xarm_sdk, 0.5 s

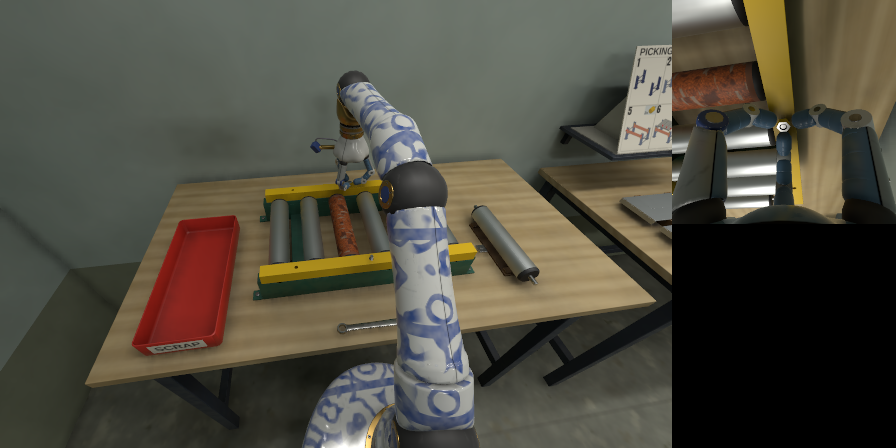R 636 12 99, -1 0 -100, 79 -61 -1, 20, tips 0 -18 133, 16 9 132, -15 9 132. Base. Camera 21 139 555, 71 -10 -70, -14 -99 0
arm.set_servo_cartesian([636.2, 12.1, 98.7, -179.4, 0.2, 52.4])
arm.set_gripper_position(118)
arm.move_thumb(0.0, -17.7, 132.9)
arm.move_index(15.6, 9.2, 132.2)
arm.move_middle(-15.3, 8.9, 132.1)
base.move(0.0, 0.0, 0.0)

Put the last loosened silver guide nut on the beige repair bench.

arm.set_servo_cartesian([636.0, 12.0, 99.5, -180.0, 0.6, -11.3])
arm.set_gripper_position(116)
arm.move_thumb(0.0, -17.6, 132.9)
arm.move_index(15.7, 9.3, 132.1)
arm.move_middle(-15.4, 8.9, 132.1)
base.move(0.0, -0.1, 0.0)
